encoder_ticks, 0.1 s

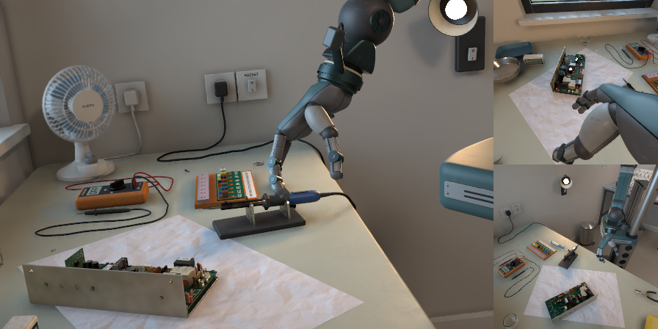R joints -75 3 129 17 68, 146 461 164, -48 37 -80, 86 35 -36, 74, tips 15 2 124, 23 90 126, 6 93 125. Torso joints 491. Base. Camera -450 986 417, 78 -56 -27, -60 -80 -9
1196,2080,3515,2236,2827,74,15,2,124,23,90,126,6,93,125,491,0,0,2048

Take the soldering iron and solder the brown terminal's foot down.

1266,2074,3517,2294,2812,54,15,14,124,23,79,126,6,81,125,491,0,0,2048
